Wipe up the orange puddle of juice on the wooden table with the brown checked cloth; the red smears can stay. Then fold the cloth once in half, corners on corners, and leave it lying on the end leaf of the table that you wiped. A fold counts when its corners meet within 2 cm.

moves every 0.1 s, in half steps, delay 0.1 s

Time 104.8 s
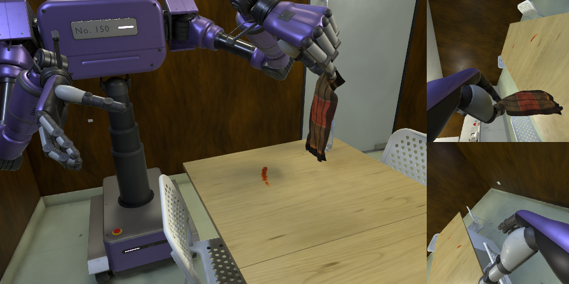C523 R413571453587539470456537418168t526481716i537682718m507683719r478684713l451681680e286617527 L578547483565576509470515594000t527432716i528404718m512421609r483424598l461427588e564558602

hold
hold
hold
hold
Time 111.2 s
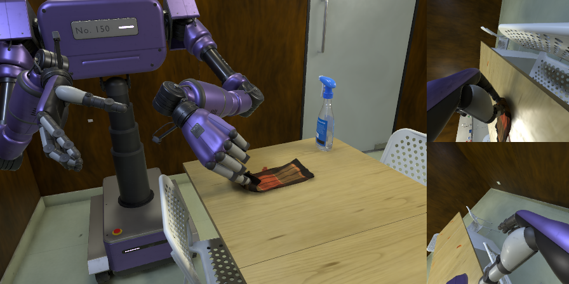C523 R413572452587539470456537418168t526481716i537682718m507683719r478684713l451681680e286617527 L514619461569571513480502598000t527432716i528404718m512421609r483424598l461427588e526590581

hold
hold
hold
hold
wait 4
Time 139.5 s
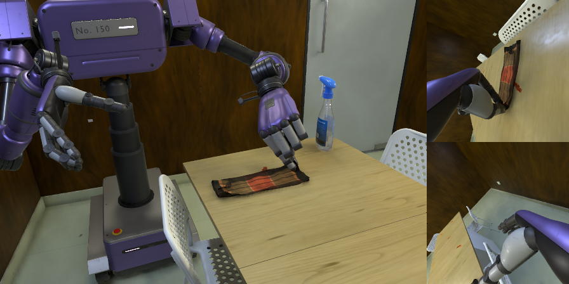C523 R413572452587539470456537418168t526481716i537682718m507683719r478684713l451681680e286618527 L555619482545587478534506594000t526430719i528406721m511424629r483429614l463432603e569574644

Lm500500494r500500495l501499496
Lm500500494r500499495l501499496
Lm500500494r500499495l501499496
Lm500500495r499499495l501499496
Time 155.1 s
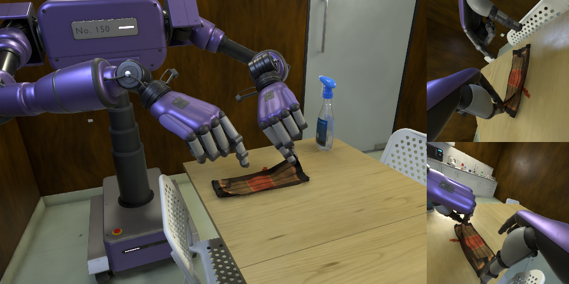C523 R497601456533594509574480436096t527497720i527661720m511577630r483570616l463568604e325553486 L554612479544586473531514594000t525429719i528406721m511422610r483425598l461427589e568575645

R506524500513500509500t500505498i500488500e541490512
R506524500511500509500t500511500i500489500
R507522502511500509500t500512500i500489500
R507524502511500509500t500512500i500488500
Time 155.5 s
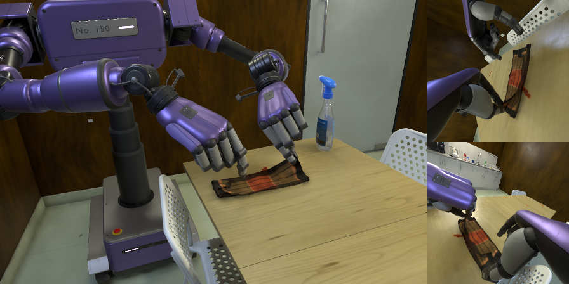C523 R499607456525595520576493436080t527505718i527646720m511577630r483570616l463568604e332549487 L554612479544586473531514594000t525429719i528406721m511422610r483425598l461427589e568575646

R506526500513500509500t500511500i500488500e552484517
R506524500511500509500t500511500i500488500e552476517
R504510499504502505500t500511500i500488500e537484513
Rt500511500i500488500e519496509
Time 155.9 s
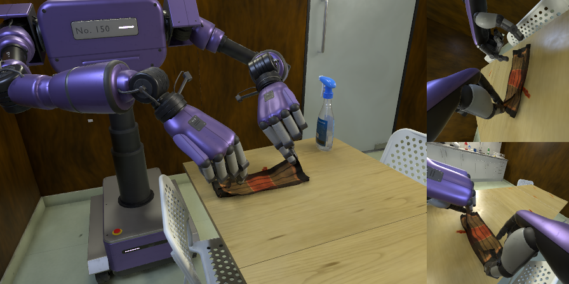C523 R500613457517594531577507437059t527519718i527631720m511577630r483570616l463568604e341545490 L554613479544586473531514594000t525429719i528406721m511422610r483425598l461427589e568575645

R496494501t500511500i500494500
Rt499511500i499494500
Rt499511500i499496500
Rt500511500
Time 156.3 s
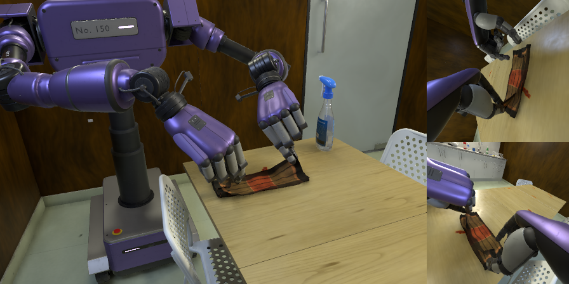C523 R500613457518594529577505436038t526534718i526621720m511576630r483570616l463568604e341544489 L554613479544586473531514594000t525429719i528406721m511422610r483425598l461427589e568575645

Rt501502500i500496499
R496506507t501509498i501489497m500500497r500500497l500501498e517504508
R494522510t500505500i500499500m500500501r499500500l500501500e509498504
R492530508t500510499i501494499m500500499r500500498l500500499e509498502
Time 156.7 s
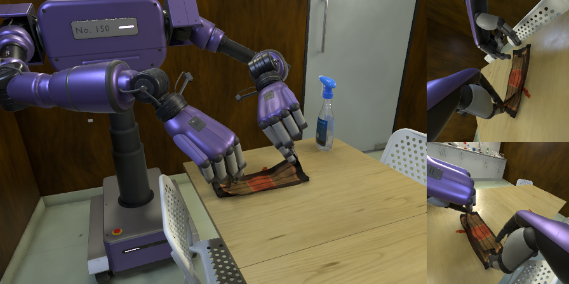C523 R500614457518594529577505436027t527542717i527614718m511576628r483570614l463569603e341544489 L554612479544586473531514594000t525429719i528406721m511422610r483425598l461427589e568574645

R491526506t501514498i502489498m499500495r500501495l501501496e510504506
R493518506t500500501i500503500m499500499r500500499l501500500e512504507
R495514505m499500503r500500503l501500502e517504508
R497510503m500500504r500500504l500500503e519506509
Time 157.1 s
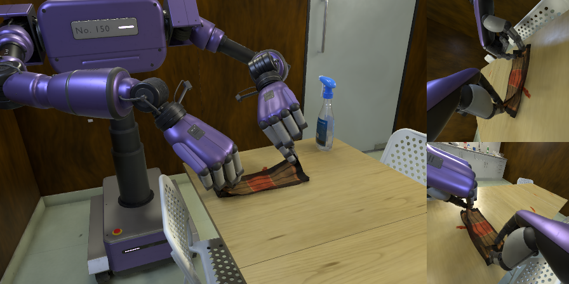C523 R498621458518594529577505436022t527548718i528616719m510576628r483570614l463569603e339541488 L554612479544586473531514594000t525429719i528406721m511422610r483425598l461427589e568575645

Rt500497500i499503501m500500502r500500502l500500502e519508509
hold
Ri499500500m500500501
hold
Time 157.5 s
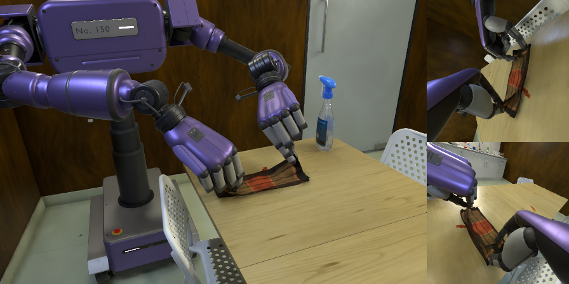C523 R498621458518594529577505436026t526545718i527619720m510576630r483570616l462569605e339541488 L554612479544586473531514594000t525429719i528406721m511422610r483425598l461427589e568575645

hold
Ri499500500
hold
hold
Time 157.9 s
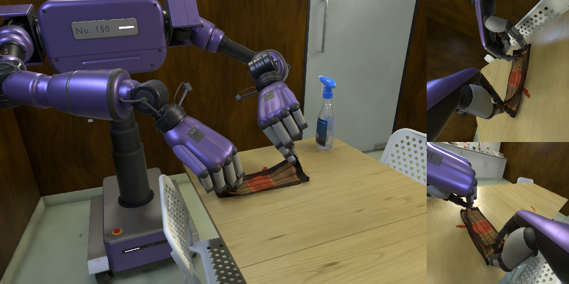C523 R498621458518594529577505436026t526545717i527619719m510576630r483570616l462569605e339541488 L554612479544586473531514594000t525429719i528406721m511422610r483425598l461427589e568575645

hold
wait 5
R495498505t500501500i499499500
R492498508t500505499i500495499m500500499l501500499
R490498509t501518496i502482496m500500495r500501496l501500496
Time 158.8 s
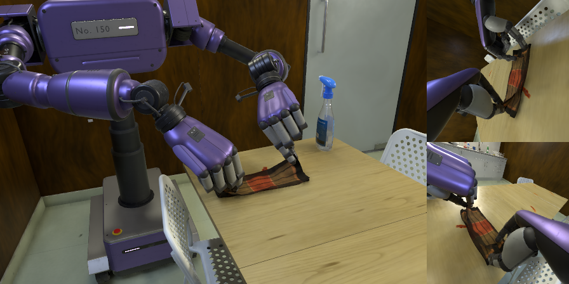C523 R498621459518594529577505436026t526546717i527619720m511576630r483570616l462569605e338541487 L554612479544586473531514594000t525429719i528406721m511422610r483425598l461427589e568575645

R492498508t503529492i504471492m500499494r500500495
R492496508t503530491i504471491m500500494r500500495l501501495
R492498510t502520494i503481494m500500494r500500495l501501496
Rt498483505i497515505m500501506r500500504l500499504
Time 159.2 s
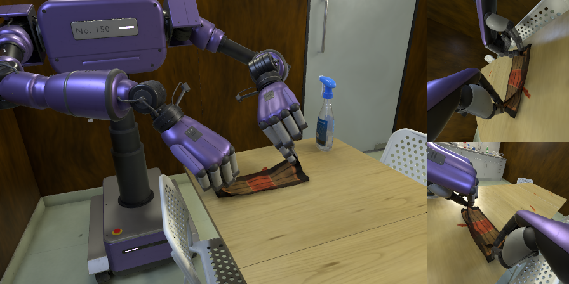C523 R497621460518594529576505436000t529570711i530595713m511575624r483570611l463569600e336541486 L554612479544586473531514594000t525429719i528406721m511422610r483425598l461427589e568575645

Rt499496502i499502502m500500504r500500502l500499502
Rt500511497i501489497m500501498r499502498l500501498
R499496502t501517496i502483495m500500494r500500495l501501496
Rt498488504i497513504m500500504r500500504l500500503
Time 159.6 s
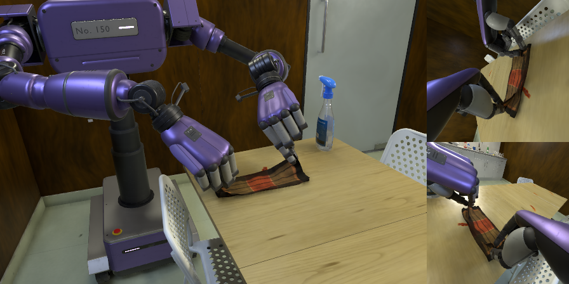C523 R496621460518594529577505436000t528567713i529596715m511576625r483571611l463569600e336541486 L554612479544586473531514594000t525429719i528406721m511422610r483425598l461427589e568575645

Rt498483505i496517505m500500504r500500504l501498505
Rt498481505i496519505m500500504r500500504
Rt500494501i499506501m500500503r500500503l501500502 L499498502
R495498505t500501500i500499500
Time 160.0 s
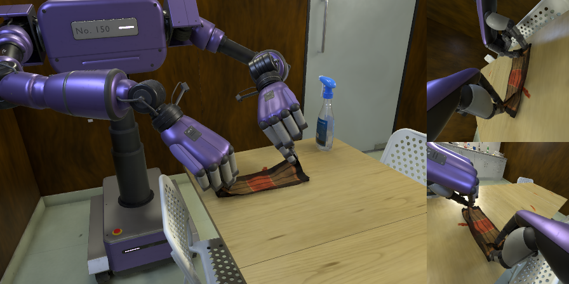C523 R496621460518594529577505436014t526553718i527610720m511576627r483571613l463568603e336541486 L554612479544586473531514594000t525429719i528406721m511422610r483425598l461427589e568575645

R493498506t501503499
R495498505
hold
L499498502
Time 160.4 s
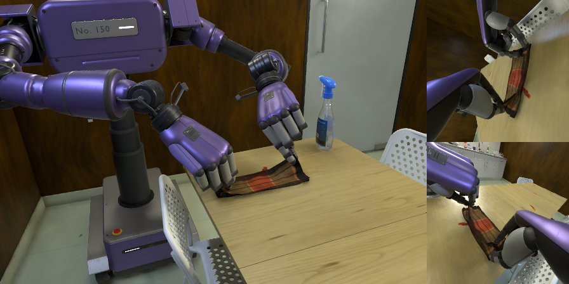C523 R495621461518594529577505436012t526554718i527610720m511576630r483571616l463568604e335541486 L554612479544586473531514594000t525429719i528406721m511422610r483425598l461427589e568575645

R497498503
R493498506
R492498508
hold
Ri500500499
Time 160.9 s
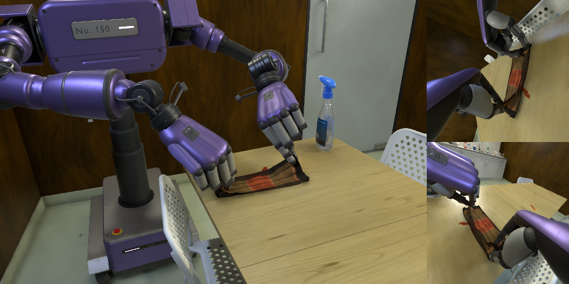C523 R495621461518594529576505436012t526554718i527609720m511576630r483571616l463569604e334541485 L554612479544586473531514594000t525429719i528406721m511422610r483425598l461427589e568575645

R499498502500500500500
Ri500500499
R499496502
hold
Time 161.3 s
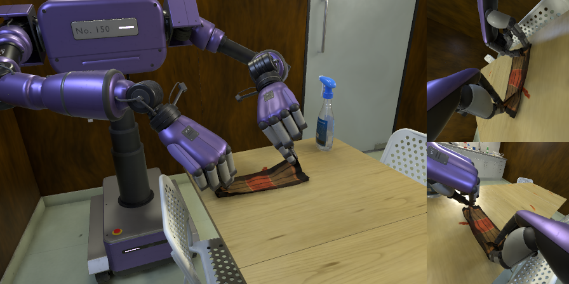C523 R494622461518594529576505436012t526555717i527608719m511576630r483571616l463569604e334542485 L554612479544586473531514594000t525429719i528406721m511422610r483425598l461427589e568575645

Ri500501501
R499496504
hold
hold
hold
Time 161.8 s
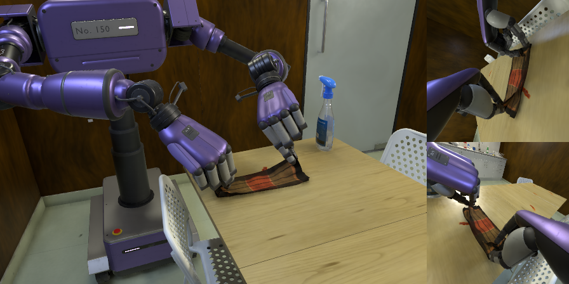C523 R495621461518594529576505436012t526555717i527609720m511576630r483571616l463569604e334541485 L554612479544586473531514594000t525429719i528406721m511422610r483425598l461427589e568575645

hold
hold
hold
hold
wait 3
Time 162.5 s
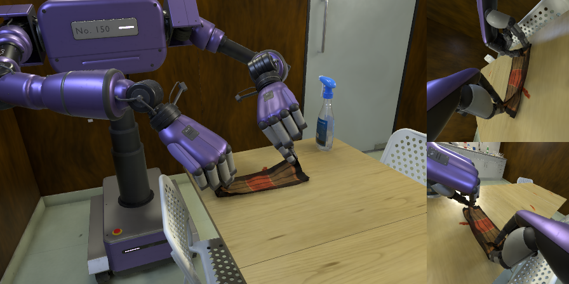C523 R495621461518594529576505436012t526555717i527609720m511576630r483571616l463569604e334541485 L554612479544586473531514594000t525429719i528406721m511422610r483425598l461427589e568575645

hold
hold
hold
hold
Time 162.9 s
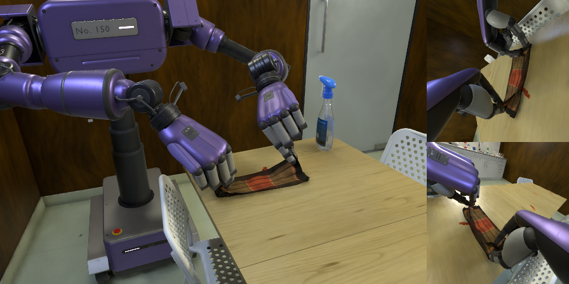C523 R495621461518594529576505436012t526555717i527609720m511576630r483571616l463569604e334541485 L554612479544586473531514594000t525429719i528406721m511422610r483425598l461427589e568575645

hold
hold
hold
hold
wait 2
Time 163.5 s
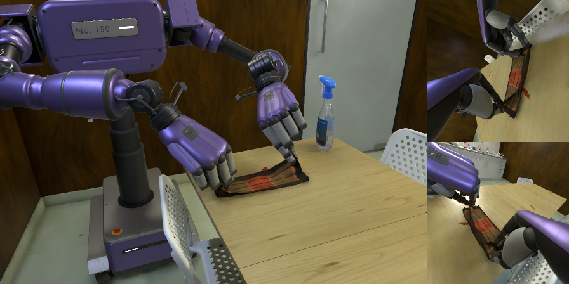C523 R495621461518594529576505436012t526555717i527609720m511576630r483571616l463569604e334541485 L554612479544586473531514594000t525429719i528406721m511422610r483425598l461427589e568575645

hold
hold
hold
hold
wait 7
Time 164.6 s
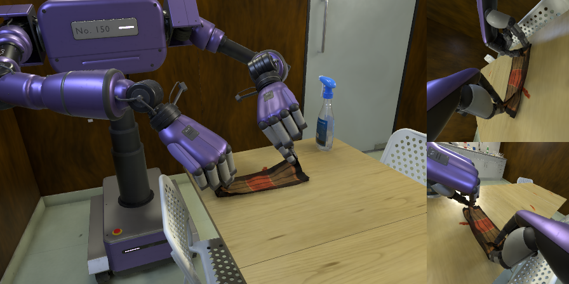C523 R495621461518594529576505436012t526555717i527609720m511576630r483571616l463569604e334541485 L554612479544586473531514594000t525429719i528406721m511422610r483425598l461427589e568575645

hold
hold
hold
hold
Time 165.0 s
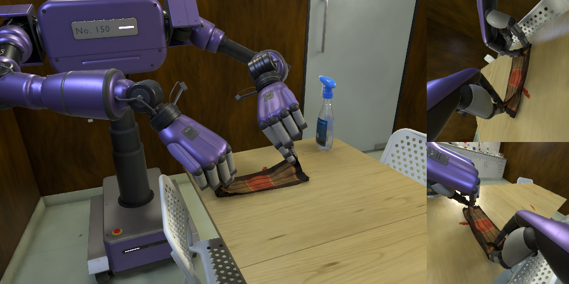C523 R495621461518594529576505436012t526555717i527609720m511576630r483571616l463569604e334541485 L554612479544586473531514594000t525429719i528406721m511422610r483425598l461427589e568575645

hold
hold
Rt500504500i500495500
hold
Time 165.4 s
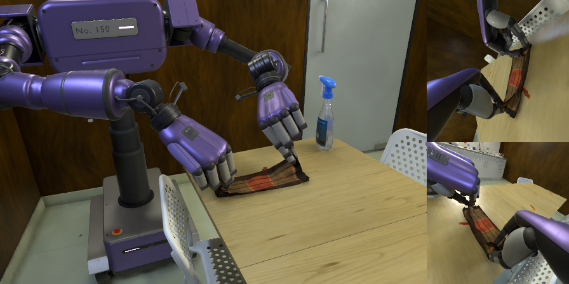C523 R495621461518594529576505436012t526555717i527609720m511576630r483571616l463569604e334541485 L554612479544586473531514594000t525429719i528406721m511422610r483425598l461427589e568575645

Rt500504500
Ri500497499r500500499
Rt500507498i501492498m500500496r500500496l500500497
Rt501511497i502488497m500499494r500500495l501500495
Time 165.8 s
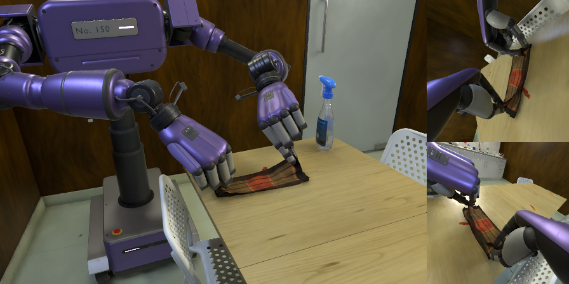C523 R495621461518594529576505436005t527559717i528603719m511576630r483571615l463569604e334541485 L554612479544586473531514594000t525429719i528406721m511422610r483425598l461427589e568575645

Rt501511497i502489497r500500495l501501495
Rt501508498i501493498m500500494r500500495l501501496
Rm500500494r499501495l501501496
Ri500495499m500500494r499501495l501501496
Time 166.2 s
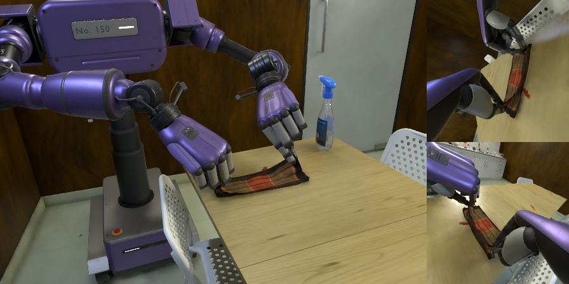C523 R495621461518594529576505436000t527568715i529594717m511576622r483571609l463570598e334541485 L554612479544586473531514594000t525429719i528406721m511422610r483425598l461427589e568575645

Rt500506498i501494498m500500495r499501495l501501496
Rm500500495r500501495l500501496
Rt500507498i501494498m500500495r500501495l500501496
Rm500501495r500501496l500501496
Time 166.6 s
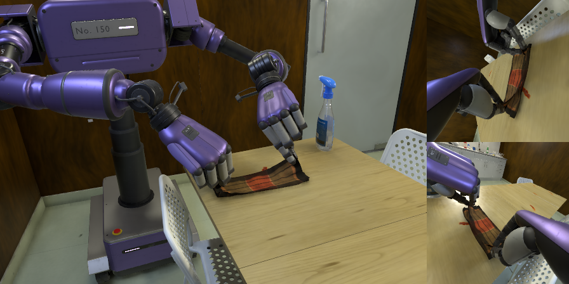C523 R495621461518594529576505436000t527568715i529594717m512576615r483571602l462571593e334541485 L554612479544586473531514594000t525429719i528406721m511422610r483425598l461427589e568575645

Rr499502497l500501497
Rm500502497r499502498l500502498
Ri501493498r499503498l500501499
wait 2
Rt500508498
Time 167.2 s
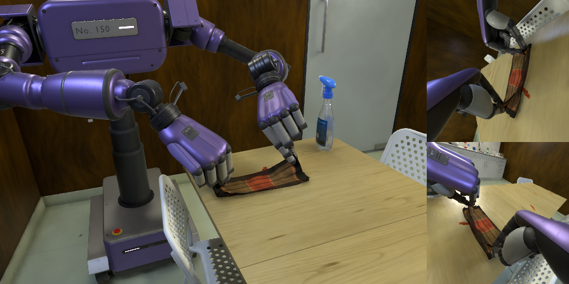C523 R495621461518594529576505436000t527568716i529594718m512578610r482575598l461573589e334541485 L554612479544586473531514594000t525429719i528406721m511422610r483425598l461427589e568575645

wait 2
R501492502i501492497
R502484501
R502478501498500499500
R501476502496500495500
R501476502494500491500
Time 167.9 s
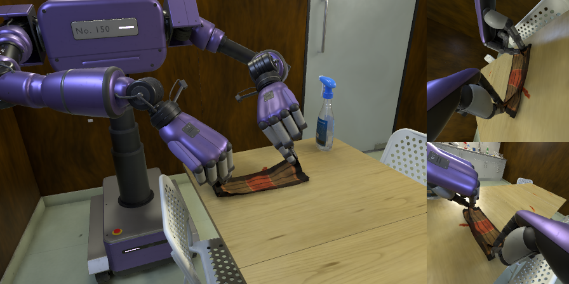C523 R495619461519594528576504436000t527568716i529594718m512578610r482575598l461573589e334540485 L554612479544586473531514594000t525429719i528406721m511422610r483425598l461427589e568575645

R501478502488500487500
R501480502488500485500
R501482502488500485500e481518497
R501488502492498488500
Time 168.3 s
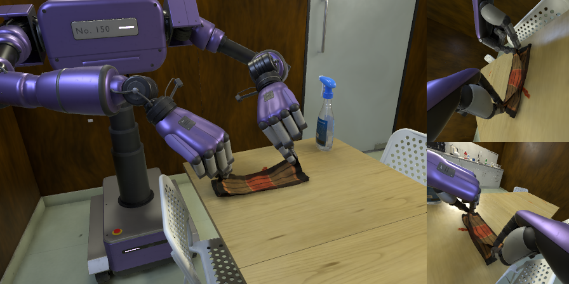C523 R497613460529594519576490436000t527568716i529594718m512578610r482575598l461573589e326541483 L554612479544586473531514594000t525429719i528406721m511422610r483425598l461427589e568575645

R501496504
hold
hold
R497498505500500500500
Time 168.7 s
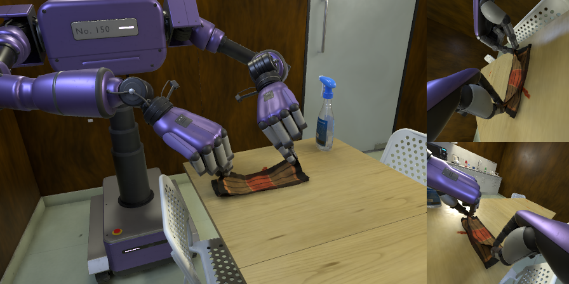C523 R497613460532593517576485437000t527568716i529594718m512578610r482575598l461573589e325542483 L554612479544586473531514594000t525429719i528406721m511422610r483425598l461427589e568575645

hold
hold
hold
hold
hold
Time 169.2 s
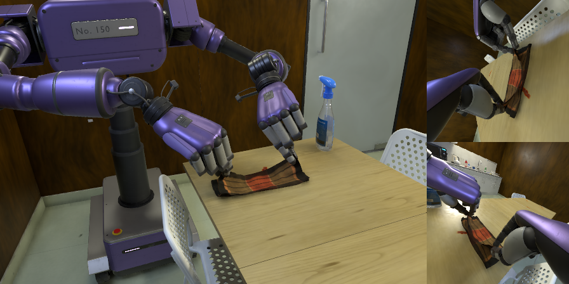C523 R497613460532593517576485436000t527568716i529594718m512578610r482575598l461573589e325542483 L554612479544586473531514594000t525429719i528406721m511422610r483425598l461427589e568575645

hold
R500492500 L502494499
R503468489497502497500 L512470491494500502500
R506442476492504492500t501508498 L524442481488498503500
R504426476489504491500e499484498 L528426482486498504500
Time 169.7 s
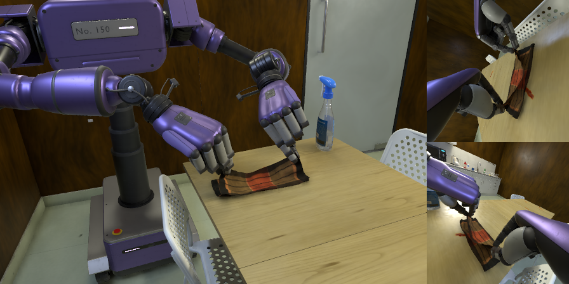C523 R498608458534593516575483436000t527568716i529594718m512578610r482575598l461573589e325542482 L556609477543585471531517594000t525429719i528406721m511422610r483425598l461427589e569575645

R502424483491504490500e499482496 L524424487487498506500
R502422493494502491500e501480496 L518424497489498505500
R502424506e508474498 L512420507
R502422516498500499500e514466498 L508418514496500499500
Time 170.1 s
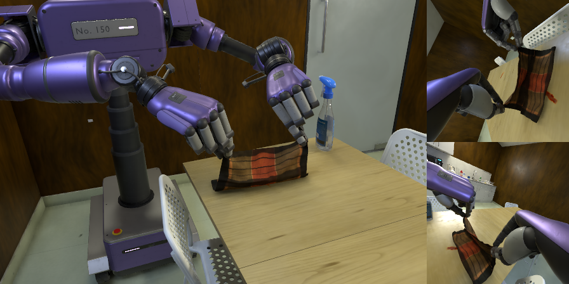C523 R499592454541591509572474435000t527568716i529594718m512579610r482575598l461573589e322537481 L560593475541584465529525593000t525429719i528406721m511422610r483425598l461427589e571570645

R501418520 L505418519
R500422523 L502424522
R501424525 L500422523
R497424528e515460500 L499422525
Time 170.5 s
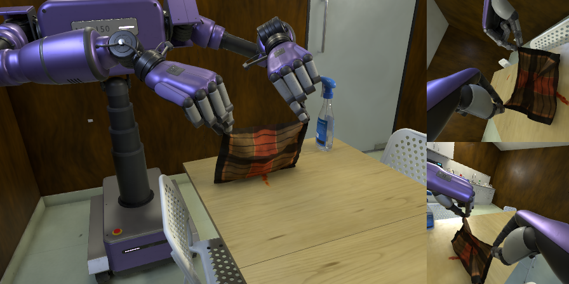C523 R500575457542590508571473435000t527568716i529594718m512579610r482575598l461573589e321529479 L561576478541583463529526592000t525429719i528406721m511422610r483425598l461427589e574563646

R498422530e515458500 L497420528
R496420530e513462501 L498422530
R494426531e509468502 L498424530
R492426533e507466502 L496426532
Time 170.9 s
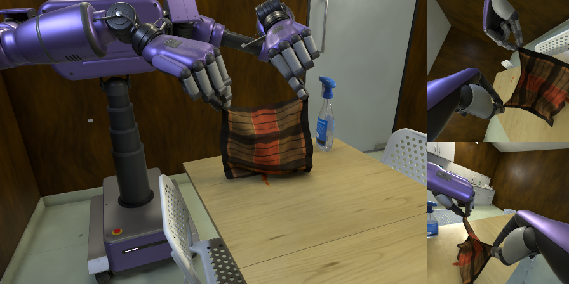C523 R499559463542590508571473435000t527568716i529594718m512579610r482575598l461573589e322519479 L561559484541583463529527592000t525429719i528406721m511422610r483425598l461427589e577556647

R491426536 L493426535
R490426538 L492428539
R490432538 L492430538
R491442536 L491440536
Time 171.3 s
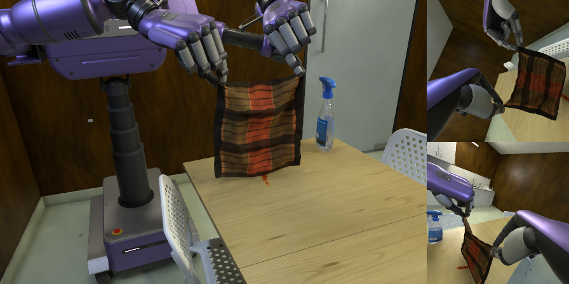C523 R497543470542590508571472435000t527568716i529594718m512579610r482575598l461573589e321510479 L559543491541583463529527592000t525429719i528406721m511422610r483425598l461427589e579549648

R491454529e509476504 L494452531
R495474518 L498472517
L500492506
hold
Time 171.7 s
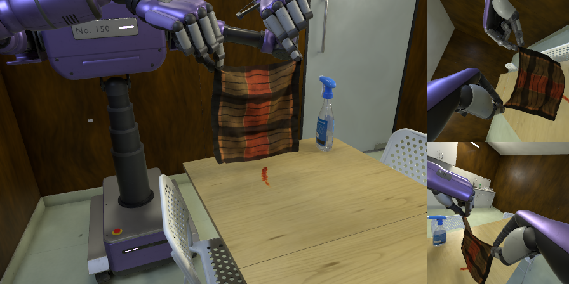C523 R496535475541591507571473435000t527568716i529594718m512579610r482575598l461573589e321503479 L558535496541583463529527592000t525429719i528406721m511422610r483425598l461427589e580544648

hold
hold
R497494505
R497496503 L499496504
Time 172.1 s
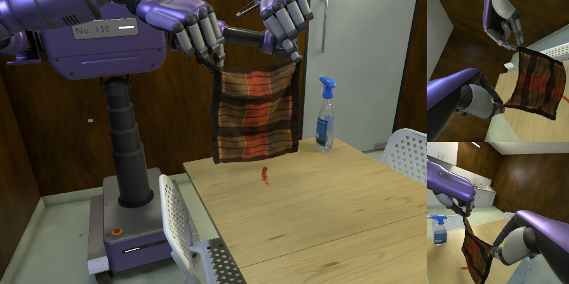C523 R496535475541591508572473436000t527568716i529594718m512579610r482575598l461573589e321504479 L558535496541584464529526592000t525429719i528406721m511422610r483425598l461427589e580544648

R497496503 L499496504
hold
hold
hold
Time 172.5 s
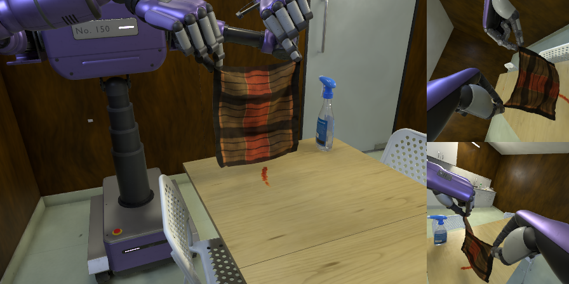C523 R495535475541591508572473436000t527568716i529594718m512579610r482575598l461573589e321503479 L557535496541584464529526592000t525429719i528406721m511422610r483425598l461427589e580544648

hold
hold
R499498504
hold
